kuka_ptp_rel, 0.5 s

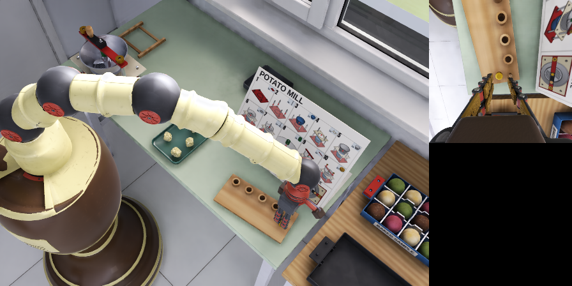R joints 82 48 23 55 0 54 -148, 130 -745 76, 0 1 -100, 91 -41 0, 36. Torso joints 184. Base. Camera -389 -692 1254, 50 18 -85, 33 -94 0

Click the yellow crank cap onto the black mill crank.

PTP_REL {A1 -0.05, A2 -0.08, A3 0.03, A4 0.08, A5 0.00, A6 -0.02, A7 0.05}
